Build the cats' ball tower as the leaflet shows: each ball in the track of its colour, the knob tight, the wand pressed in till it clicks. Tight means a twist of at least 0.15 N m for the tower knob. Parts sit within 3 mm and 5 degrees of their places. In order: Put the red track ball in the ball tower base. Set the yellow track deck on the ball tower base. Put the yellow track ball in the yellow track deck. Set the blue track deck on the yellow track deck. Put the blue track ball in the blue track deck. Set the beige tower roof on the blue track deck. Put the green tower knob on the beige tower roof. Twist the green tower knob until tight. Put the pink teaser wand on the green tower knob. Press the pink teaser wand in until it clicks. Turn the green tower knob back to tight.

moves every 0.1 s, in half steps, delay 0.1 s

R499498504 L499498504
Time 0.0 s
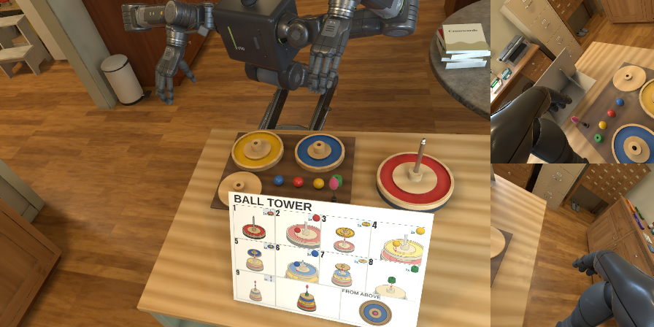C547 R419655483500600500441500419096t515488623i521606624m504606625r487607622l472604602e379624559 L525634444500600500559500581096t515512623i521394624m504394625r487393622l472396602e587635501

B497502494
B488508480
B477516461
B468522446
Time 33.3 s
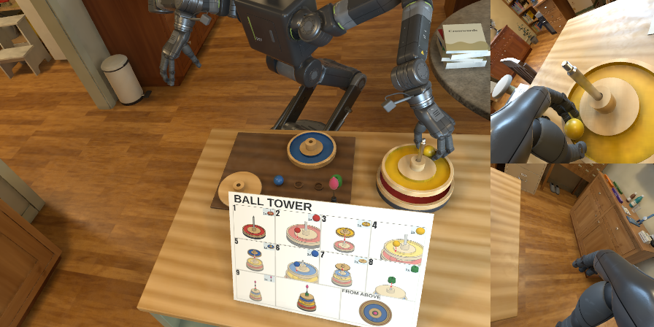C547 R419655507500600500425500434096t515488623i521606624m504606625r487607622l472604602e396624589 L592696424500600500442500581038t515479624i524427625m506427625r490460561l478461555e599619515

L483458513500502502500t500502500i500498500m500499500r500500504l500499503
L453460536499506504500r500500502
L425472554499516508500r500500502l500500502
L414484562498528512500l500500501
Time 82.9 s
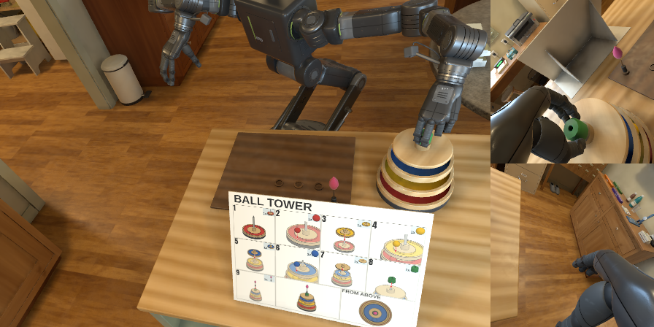C547 R419655507500600500425500434096t515488623i521606624m504606625r487607622l472604602e396624589 L582669412500600500563501578026t515475624i524434626m506433625r490459557l478459551e603640505

L498496502500510500500t500501500i500498500m500498500r500501501
L499496504500464498500i500498500m500497500
L501496504502426498500t499500500i500497500m500497500
L499498504502406498500t500501500i500497500
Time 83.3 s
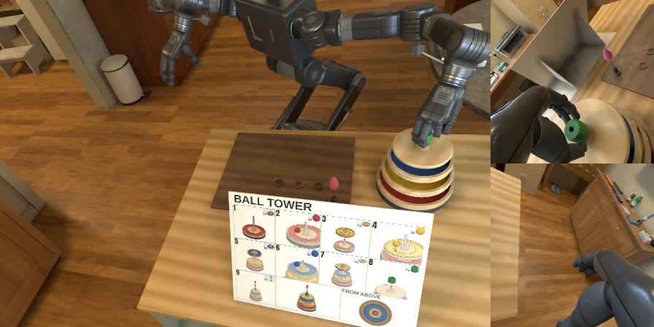C547 R419655507500600500425500434096t515488623i521606624m504606625r487607622l472604602e396624589 L582668412500600500556500583032t515478624i524431626m506430625r491460558l478460552e602640505

L499498504500398500500e503428549
L497498504498400500500t500500499i500498500r500500502l501500501
L498496502498400500500t500499500m500499500r500501503
L498498500500398500500t499500500r500499504l501501505
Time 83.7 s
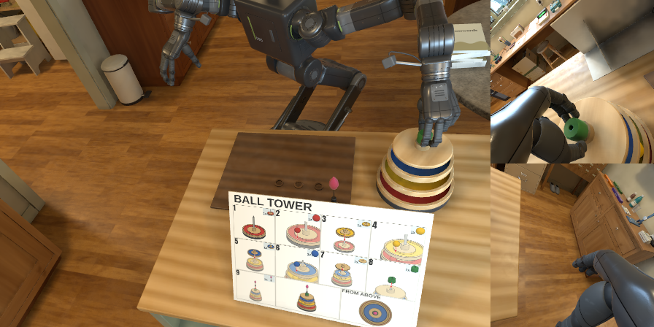C547 R419655507500600500425500434096t515488623i521606624m504606625r487607622l472604602e396624589 L581669412501600501491500600034t515478624i524428626m506429625r491460559l479460553e601625512

L500498500500392502500r500500504
L500498502498386502500r500501503
L500496502498382500500r500500502l500500502e424456436
L500496502500382500500r500500502l500500502
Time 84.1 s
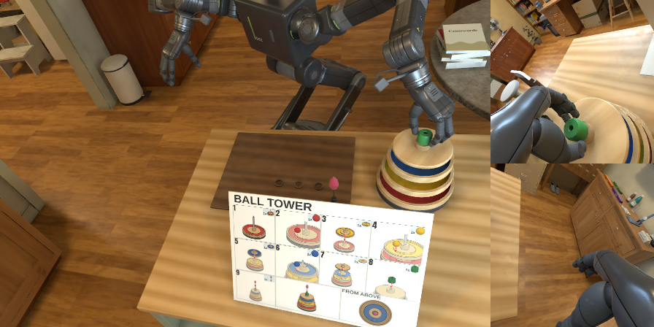C547 R419655507500600500425500434096t515488623i521606624m504606625r487607622l472604602e396624589 L582669412500600500424500566035t515478624i524428626m506429625r491460564l479461558e589613504

L500498502500382500500
L500500502500382500500r499500502e414510412
L500498502500384500500
L499498504500388500500t500498500i500504499m500501500
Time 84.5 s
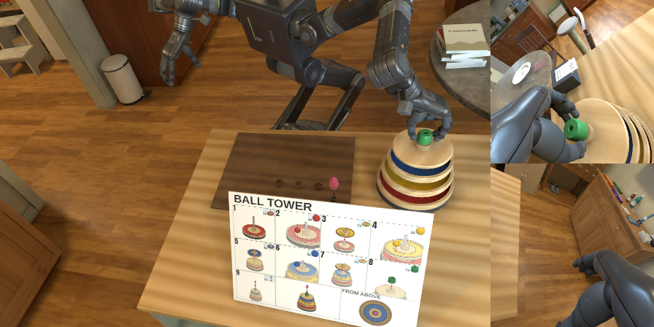C547 R419655507500600500425500434096t515488623i521606624m504606625r487607622l472604602e396624589 L581668412500600500400500490035t515478624i524428626m506429625r490460566l479461559e572614487

L501500504500414500500t500495500i500507499m500504500
L501498504500444500500
L501496504500474500500t500499500i499499500m500504500
Lt501497500i499500500m500501500
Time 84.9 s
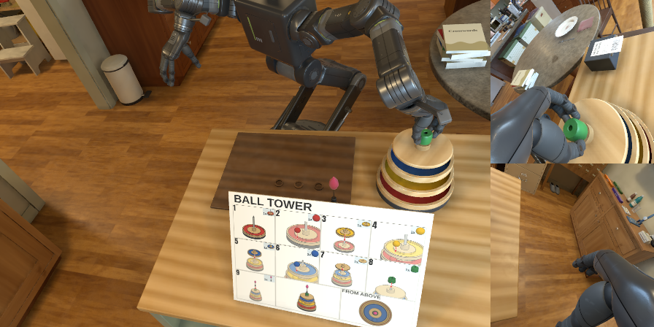C547 R419655507500600500425500434096t515488623i521606624m504606625r487607622l472604602e396624589 L581669412500600500414500449029t514476625i524432625m506431625r490460566l479461559e563619479

Lt502490498i499504499m500503499r500499498l500500499
Lt502483496i499508499m500506498r500500497l500500497
Lt501482495i499508498m500507497
L501498504500508500500i499509498m500509497r500500497l501499497
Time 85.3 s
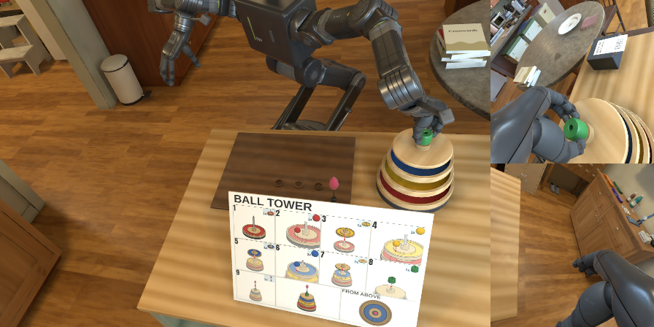C547 R419655507500600500425500434096t515488623i521606624m504606625r487607622l472604602e396624589 L581669412500600500414500448027t515474624i524432625m506432625r490460563l479461557e562620478

L501498504500526500500t501483495r500500497
L499498504500552500500r500500497l501499498e538472537
L499496504500580500500r500500497l500500498
L499496504500598500500
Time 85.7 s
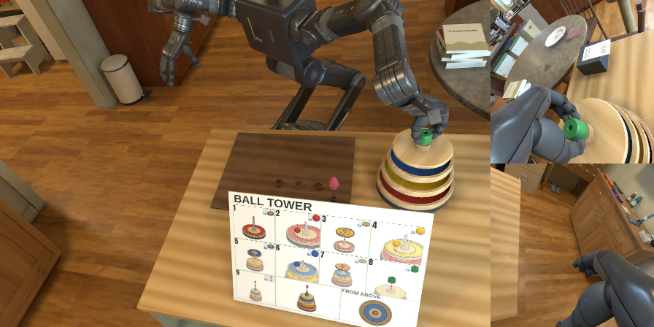C547 R419655507500600500425500434096t515488623i521606624m504606625r487607622l472604602e396624589 L581669412500600500402500478027t515474624i524433625m506432625r490460560l479459554e569615485

L499496504500604500500r500499497l500500498e580480575
L500496502500606500500
L500496502500606500500
L500496502500606502500t500483495r500499499l500499499e573516572
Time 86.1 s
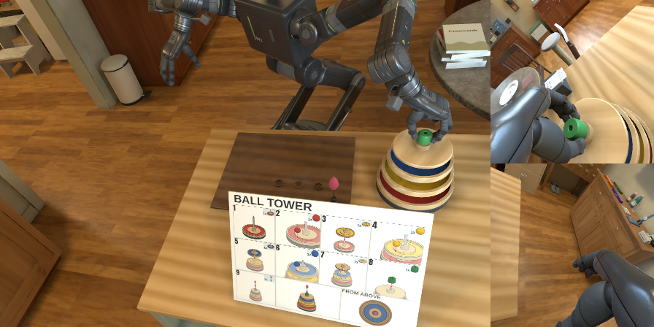C547 R419655507500600500425500434096t515488623i521606624m504606625r487607622l472604602e396624589 L581669412500600501409500541026t515474624i524433625m506432625r490459557l479459552e581612496

L500496502500604502500
L500496502498604502500
L500496502498602500500r500499499
L500496502500598500500
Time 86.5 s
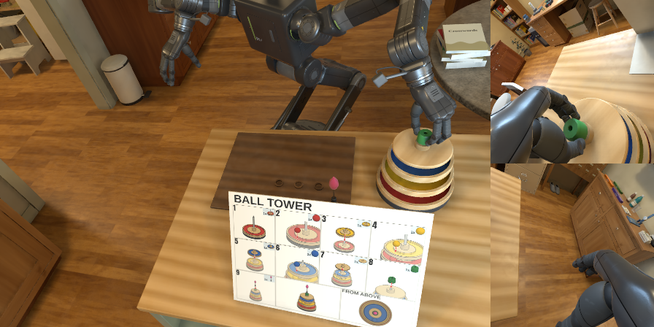C547 R419655507500600500425500434096t515488623i521606624m504606625r487607622l472604602e396624589 L581669412500600500466500594027t515474624i524433625m506432625r490458556l478458551e598621511

L500496502500594500500
L500496502500590500500
L500496502500590500500
L500496502500594500500
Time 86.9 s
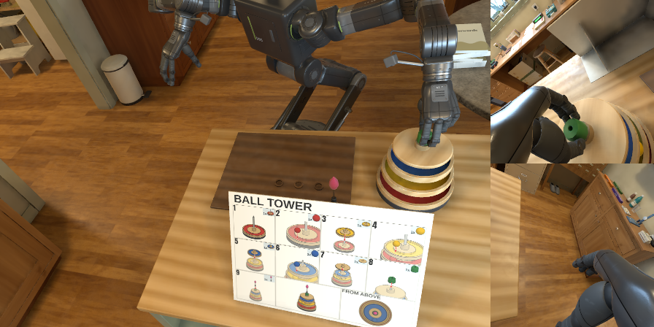C547 R419655507500600500425500434096t515488623i521606624m504606625r487607622l472604602e396624589 L581669412500600500527500596027t515475624i524434625m506433625r490458556l478458551e603634510

L500496502500600500500
L498496502500592500500t500490498i500504499m500504499
L498496502500568500500t500499500i500501500m500501500
L498496502500530500500t499500500i500499500m500499500
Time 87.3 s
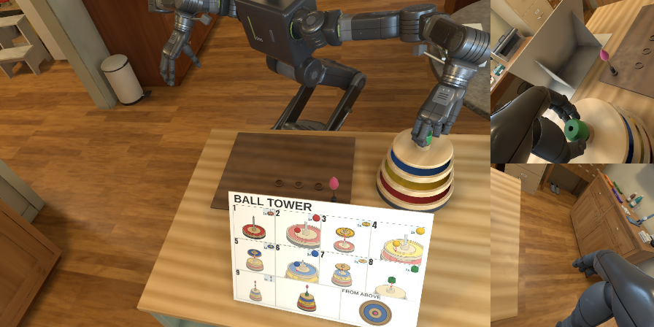C547 R419655507500600500425500434096t515488623i521606624m504606625r487607622l472604602e396624589 L581669412500600500574501567028t516476624i524434625m506433625r490458556l478458551e601642501

L499498504502484498500t499501500i500498500m500498500
L499498504502442498500t499500499i500497500m500497500
L501498504500412500500t499500499i500497500m500497500
L499496504500398500500e519434566
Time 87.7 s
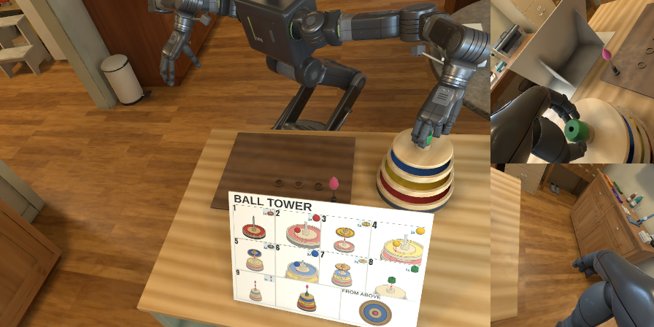C547 R419655507500600500425500434096t515488623i521606624m504606625r487607622l472604602e396624589 L582669412500600500554500584033t515478624i524430625m506430625r490458556l478458551e602640505

L499496504500398500500
L497496504500398500500i500499500r500501502l500501501
L498498502498400500500m500499500r500501504
L498498502498396500500i500499500l501502505
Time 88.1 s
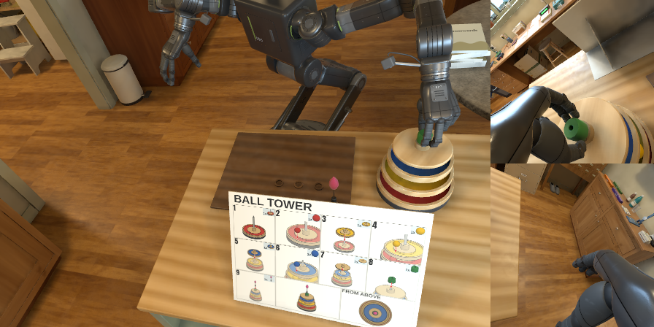C547 R419655507500600500425500434096t515488623i521606624m504606625r487607622l472604602e396624589 L582669412500600501496499600034t515478624i524429625m506429625r490459557l478459552e602628512

L498498500498390500500r500501506l500500504
L498496500498384502500t500500501l500501503
L500496500498382502500r500500504l500500502
L500498502500380500500r500500502
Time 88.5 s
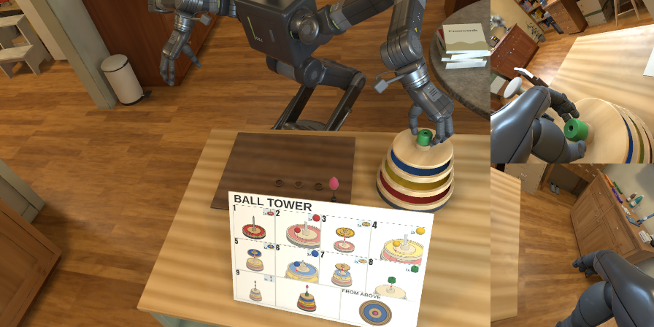C547 R419655507500600500425500434096t515488623i521606624m504606625r487607622l472604602e396624589 L581668412500600500422500563035t515478625i524428625m506428625r490460564l478461557e587613503

L502500502500380500500r500500502l501500502e414496414
L500500502500382500500
L499496504500382500500
L499498504500398500500t500494500i500505500m500505500l500500501
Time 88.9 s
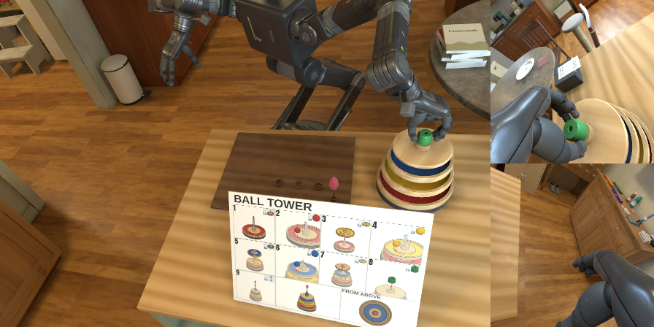C547 R419655507500600500425500434096t515488623i521606624m504606625r487607622l472604602e396624589 L581669412500600500401500486035t515478625i524428625m506428625r490460566l479461559e570614486

L501500504500426500500
L501498504500470500500t500494500i500505500m500505500
L501496506500514500500t501496499i499501500m500501500
L501498504500556500500t502489497i499503499m500504498r500500498l500500499e540474538
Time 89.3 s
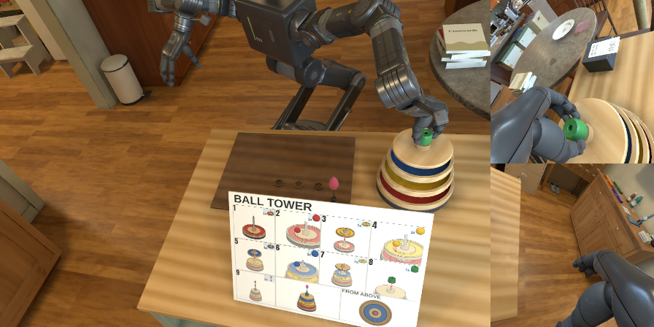C547 R419655507500600500425500434096t515488623i521606624m504606625r487607622l472604602e396624589 L581669412500600500409500459028t515475625i524432626m506431626r490460566l479461559e565618480

L501498504500590500500t502483495i499507498m500507497r500500497l500500497
L501496504500608500500t501481495i499508498m500508497l501500497e580472577
L500496502500616500500i499508498r500500497
L500496502500618500500r500500497l501499498e583500582
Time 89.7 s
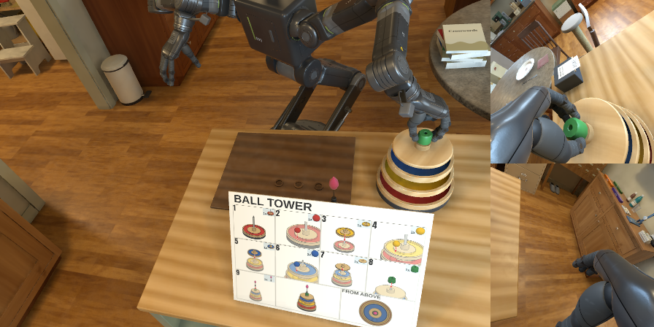C547 R419655507500600500425500434096t515488623i521606624m504606625r487607622l472604602e396624589 L581669412500600501403500526026t516473625i524433625m506432625r490460563l479461556e579612495

L500496502500618502500t500482495l500500498
L500496502500616502500r500500497l500500498
L500496502498614500500
L500496502498608500500r500499497l500499498
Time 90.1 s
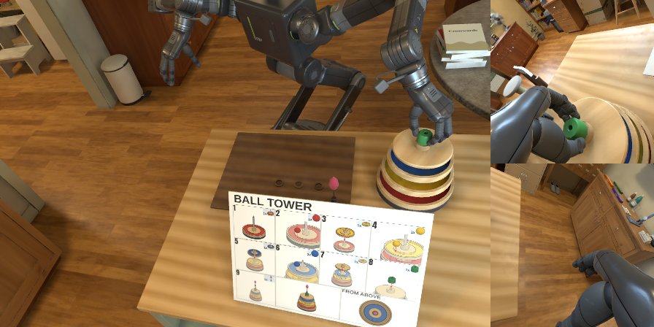C547 R419655507500600500425500434096t515488623i521606624m504606625r487607622l472604602e396624589 L581669412500600501451499587026t515473625i524433625m506432625r491460559l479460554e595618509

L500496502500604500500
L500496500500600500500
L500496500500602500500r499499499l500499499
L500496500500604500500
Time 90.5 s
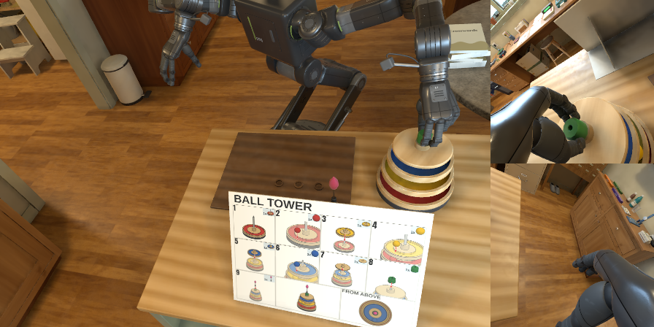C547 R419655507500600500425500434096t515488623i521606624m504606625r487607622l472604602e396624589 L581669412500600500511500599026t515474625i524433625m506432625r491459557l479459552e602628512

L500496500500608500500
L498496500500602502500t500489497i499505499m500504499
L498496502500578502500t499498500i500501500m500501500
L496496501500540500500t499500500i500499500m500499500
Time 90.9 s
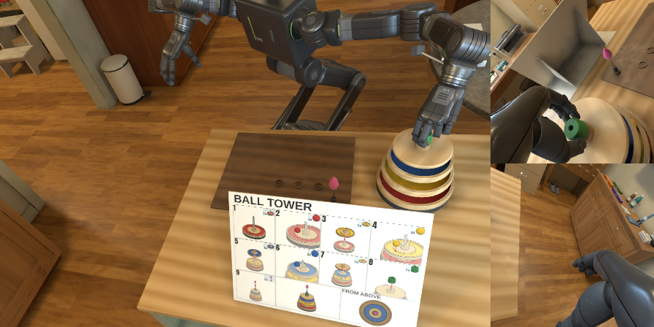C547 R419655507500600500425500434096t515488623i521606624m504606625r487607622l472604602e396624589 L582669412500600499575501566028t516475625i524433625m506433625r490458557l478458552e599644499

L497496504502492500500t499500500i500498500m500498500
L499496504502448498500t499500499i500497500m500497500
L501496504502414500500t499500499i500497500m500496500e531456568
L499498504500398500500t500501500m500498500
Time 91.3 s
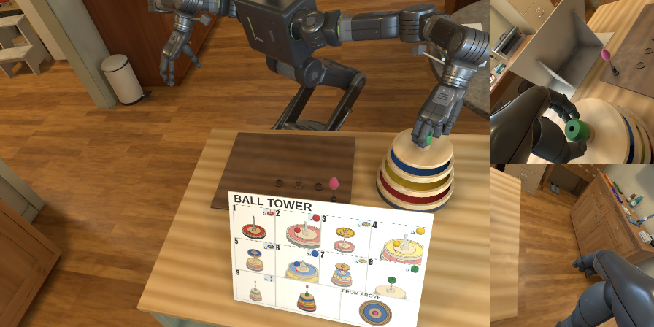C547 R419655507500600500425500434096t515488623i521606624m504606625r487607622l472604602e396624589 L582669412500600500556500583033t515478625i524430625m506429625r490458557l478458552e602640505

L497498504500396500500t501501500
L497498504500398500500t500502500r500501502l500501501
L498496502498400500500t500501500r500501504l500502503
L498498502498396500500l500501502
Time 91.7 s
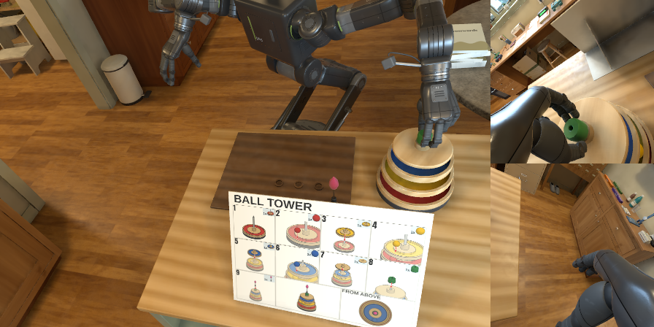C547 R419655507500600500425500434096t515488623i521606624m504606625r487607622l472604602e396624589 L582669412500600501489499599036t515479625i524429625m506429625r490459559l478460553e600624512

L498498502498390500500t500499500i500499500r500499504l501501505
L498498500500384502500r500499504e428442447
L500496500498382500500l501501504
L500496500498380500500r500500502l500500502
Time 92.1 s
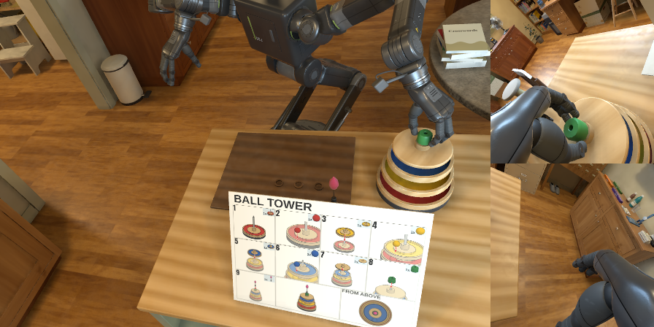C547 R419655507500600500425500434096t515488623i521606624m504606625r487607622l472604602e396624589 L581669412500600500423500563035t515479625i524428625m506429625r490459564l479461558e587612503

L500498502500382500500
L502498502500382500500r500501501l500500501e412512413
L501500504500384500500r500501501
L499498504500394500500t500495500i500505500m500504500r500501501
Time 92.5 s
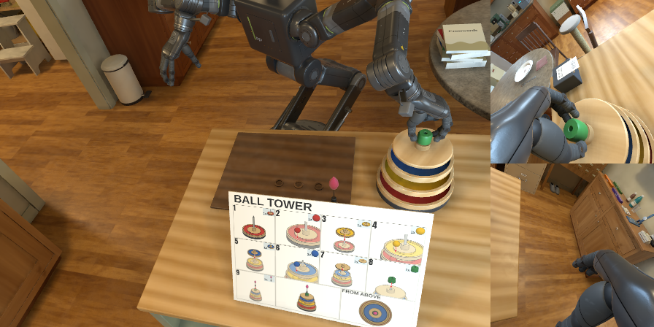C547 R419655507500600500425500434096t515488623i521606624m504606625r487607622l472604602e396624589 L581669412500600500401500488035t515479625i524428625m506429625r490459565l479461560e570613487

L499498504500422500500t500494500
L501498504500456500500t500494500i500505500m500504500
L501496506500482500500t500497500i499501500m500501500
Lt501491498i499504499m500504499r500500499l500500499
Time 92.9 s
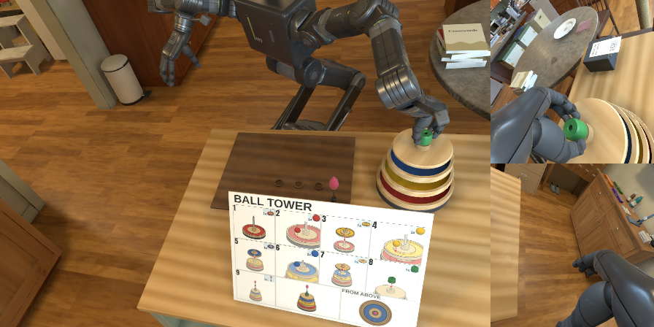C547 R419655507500600500425500434096t515488623i521606624m504606625r487607622l472604602e396624589 L581669412500600500413500451029t515476625i524432626m506431625r490460566l479461560e562619479

L499498504t502484495i499506498m500506497r500500497l501500497
Lt502481494i499508498m500507497
Lt501481494i499508498m500508497r500500497l501499497
L501496504500518500500t500484496m500507498r500500497
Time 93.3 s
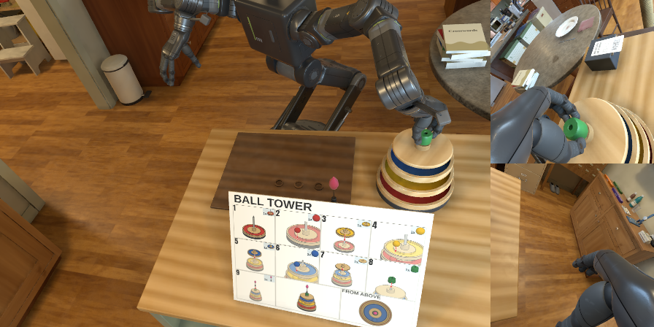C547 R419655507500600500425500434096t515488623i521606624m504606625r487607622l472604602e396624589 L581669412500600500413500451027t516473624i524432625m506432625r490460563l479461557e562619479

L501496504500542500500t500485496i499507498r500500497l500500498
L501496504500574502500r500500497l500500498e556464552
L501496504500600502500l500500498
L501496504498614500500t501484495i499507498r500499497l500499498
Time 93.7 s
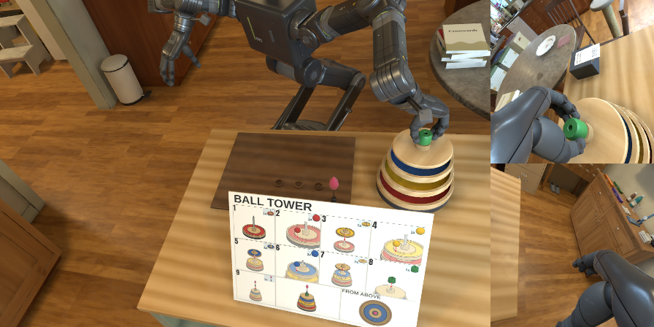C547 R419655507500600500425500434096t515488623i521606624m504606625r487607622l472604602e396624589 L581669412500600501400500494027t516474624i524433625m507432625r490460559l479460554e572613488

L500498502498616500500t501481494i499508498m499508497l500499498e585492582
L500496502500618500500t501479494i499509498m499509497
L500496502500618500500t501478493i498510497r500499499l500499499
L500496502500614500500l500499499
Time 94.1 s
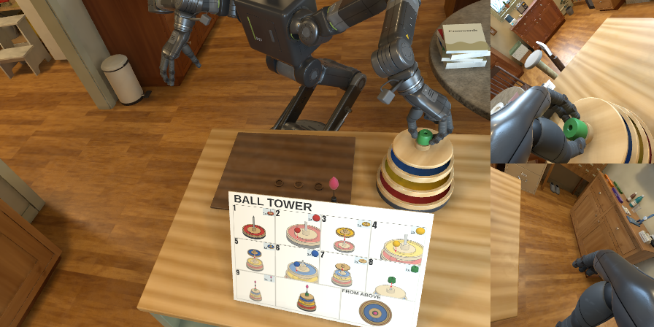C547 R419655507500600500425500434096t515488623i521606624m504606625r487607622l472604602e396624589 L581669412500600501427499569026t516474624i524433625m506432625r490459557l478459552e589614504

L502496502498610500500r500499499
L502496502498606500500
L502496502500602500500
L500496502500600500500i499510498m500509497r499499499
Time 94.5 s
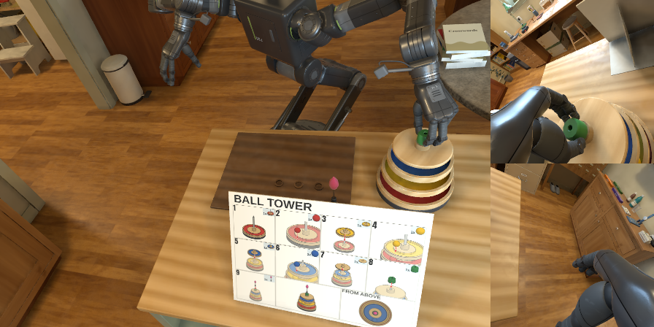C547 R419655507500600500425500434096t515488623i521606624m504606625r487607622l472604602e396624589 L581669412500600500492500600026t516474624i523433625m506432625r490458556l478458551e601626512

L500496500500600502500
L500496500500604502500
L500496500502610500500t500480494i499509498
L498496500500594500500t500491498i499504499m500504499
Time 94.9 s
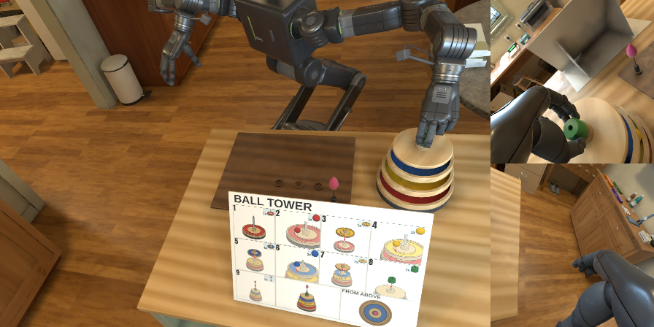C547 R419655507500600500425500434096t515488623i521606624m504606625r487607622l472604602e396624589 L582669412501600500559500581026t516474624i524433625m506433625r490457556l478458551e602640504

L498496502500566502500t499500500i499500500m500499500
L498496502502520500500t499500500i500499500m500498500
L497498504502474500500t499500500i500498500m500497500
L499496504502432500500t499500499i500497500m500497500
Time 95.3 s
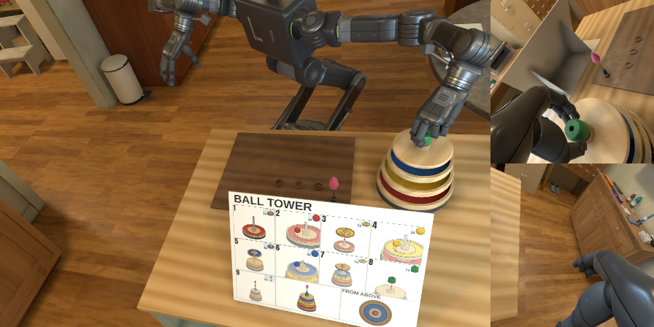C547 R419655507500600500425500434096t515488623i521606624m504606625r487607622l472604602e396624589 L582669411500600500574500567032t516478625i523432625m506431625r490457556l478458551e600643499

L499496506500406500500t500500499e527446568
L499496504500396500500
L497498504500398500500
L498496502500398502500r500501504l501502502
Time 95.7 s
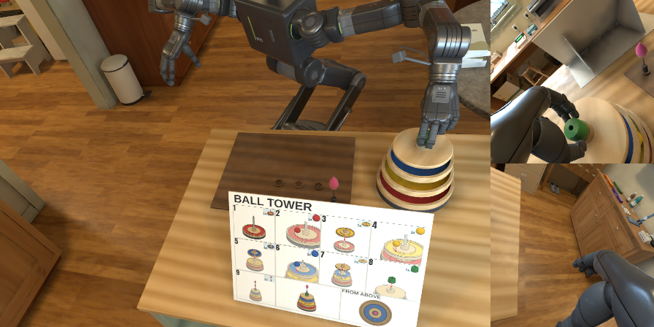C547 R419655507500600500425500434096t515488623i521606624m504606625r487607622l472604602e396624589 L582669412501600500517499599034t516478624i523429626m506429625r490457556l478458551e603630511

L498498500500400500500r500501503l501502503
L500498500498394500500t499501501r500502507l500502505
L498498502498388500500i500499500m500499501r500501504l500501504
L498496502498384500500
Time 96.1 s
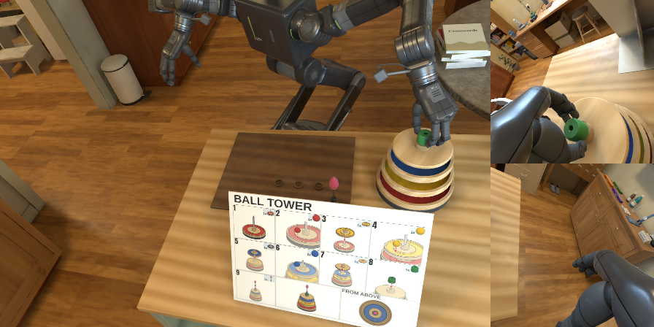C547 R419655507500600500425500434096t515488623i521606624m504606625r487607622l472604602e396624589 L582669412500600500447500585035t515479625i523429626m506429625r490460562l478461556e593615509

L500496502500382500500r500500502l501500502e421466427
L500498502500382500500
L500498502498382500500r500500502l501500502
L500500502500382500500r500500502l500500502e412520413
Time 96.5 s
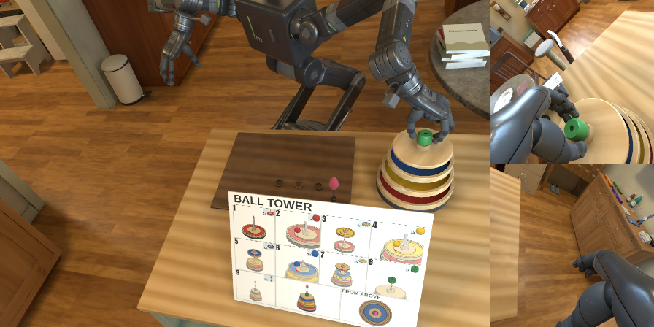C547 R419655507500600500425500434096t515488623i521606624m504606625r487607622l472604602e396624589 L581669412500600500405500530036t515479625i523428626m506428626r490460564l479461558e581611498

L502498502500382500500t500497500i500502500m500502500
L499498504500406500500t500493500i500506500m500506500
L501498504500436500500
L501498504500484500500t500494500i500503500m500501500
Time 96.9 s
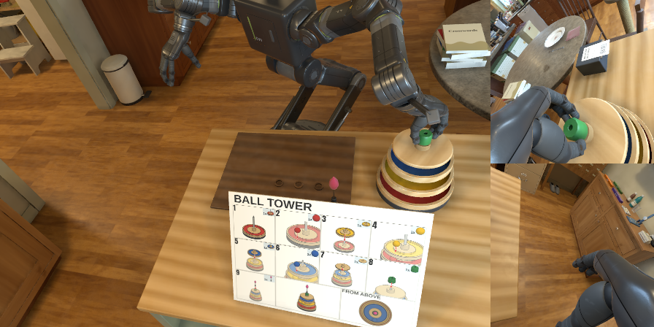C547 R419655507500600500425500434096t515488623i521606624m504606625r487607622l472604602e396624589 L581669412500600500410500456029t515475625i524432626m506431626r490460566l478461560e563617480

L501498504500526500500t501493498i500503499m500504498
L499498504500568500500t502484495i499507498m500508497r500500498l501499498e550468549
L501498504500596500500t502477492i499511497m500512496r500500497
L501496504500614500500t502476492i499511497r500500497l501500497e583472582
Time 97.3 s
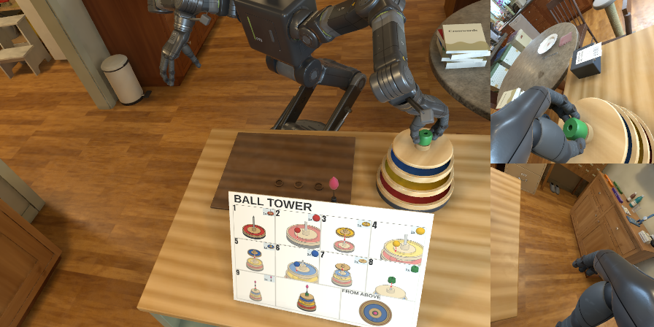C547 R419655507500600500425500434096t515488623i521606624m504606625r487607622l472604602e396624589 L581669412500600501400500491026t515473624i524433625m506432625r490460564l479460558e571613487

L502496502500620502500i498512497m500511496r500500497l500500498
L500496502500618500500i498511497r500500497l500500498e585504584
L500496502498618500500r500500497l500500498
L500496502498616500500r500499497l501499498
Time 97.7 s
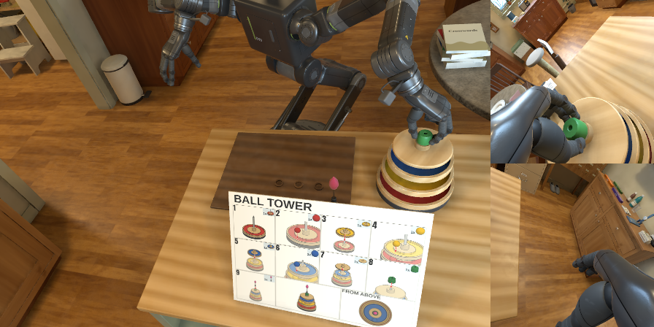C547 R419655507500600500425500434096t515488623i521606624m504606625r487607622l472604602e396624589 L581669412500600501425500567026t515473624i524433625m506432625r490460560l479460555e588613504

L500496502500612502500
L500496502500606500500r500499497l500499498
L500496500500602500500
L500496500500602500500
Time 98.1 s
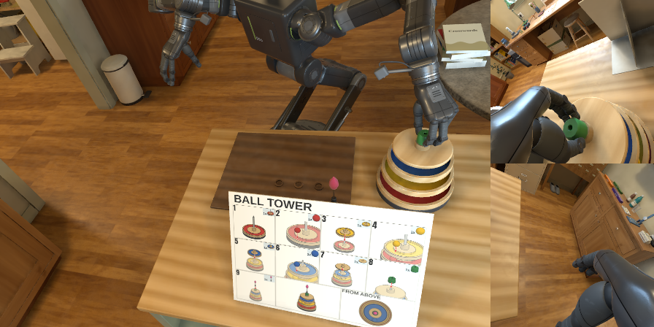C547 R419655507500600500425500434096t515488623i521606624m504606625r487607622l472604602e396624589 L581669412500600501490500600026t515473624i524433625m506432625r490459557l479459553e601625512

L500496500500600500500r500499499l500499498
L498496500500604500500
L498496502500608500500t501477493m500510497
L498496502500598502500t500489498i499505499m500505499l500500501
